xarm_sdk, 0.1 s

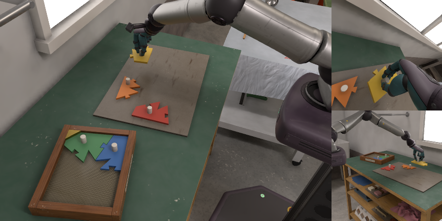R 751 -55 939, 1 0 -100, 88 -47 1, 11, tips 15 34 124, 24 58 125, 6 60 125, -10 43 56, -22 42 51. Base. Camera 133 796 1610, 36 -63 -69, -84 -53 5
arm.set_servo_cartesian([751.2, -55.3, 938.9, 179.5, -0.1, 62.0])
arm.set_gripper_position(93)
arm.move_thumb(14.9, 33.8, 123.6)
arm.move_index(23.8, 58.2, 125.5)
arm.move_middle(5.7, 60.4, 125.1)
arm.move_ring(-10.3, 43.1, 56.4)
arm.move_little(-21.7, 42.1, 51.4)
base.move(0.0, 0.0, 0.0)

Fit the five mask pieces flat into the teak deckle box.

arm.set_servo_cartesian([720.3, 7.7, 939.1, 179.9, 0.3, 62.4])
arm.set_gripper_position(0)
arm.move_thumb(15.4, 41.1, 121.4)
arm.move_index(23.0, 54.3, 124.3)
arm.move_middle(5.6, 56.4, 123.3)
arm.move_ring(-10.7, 42.8, 56.4)
arm.move_little(-21.3, 42.2, 51.4)
base.move(0.0, -0.2, 0.0)
